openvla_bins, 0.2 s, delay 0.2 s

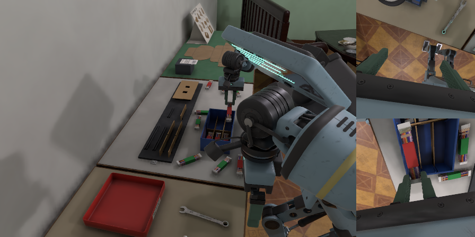R 243 -77 1267, 5 83 56, -98 -6 18, 22. L 152 162 559, 4 83 55, 15 -55 82, 110. Base. Camera 781, -4 -83 -55

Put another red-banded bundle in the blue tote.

129 147 141 128 128 128 47 128 128 128 128 128 128 255 128 128 128
